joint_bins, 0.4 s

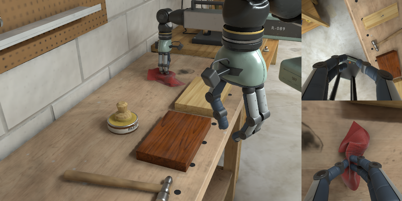R joints 50 90 222 6 -91 -100, 478 -641 48, 7 9 -99, 64 76 11, 0, tips 0 -15 145, 12 3 146, -12 2 146. L joints 4 112 267 1 -111 105, 690 213 307, 2 -1 -100, 32 -95 2, 21, tips 0 20 145, 12 -18 146, -12 -18 146. Torso joints 664. Camera 969 612 615, -28 -84 -47, -94 34 -5

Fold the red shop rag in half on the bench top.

128 128 128 128 128 128 0 128 128 128 128 128 128 128 128 128 128 128 128 128 128 128 42 128 128 128 128 128 128 128 128 128 128
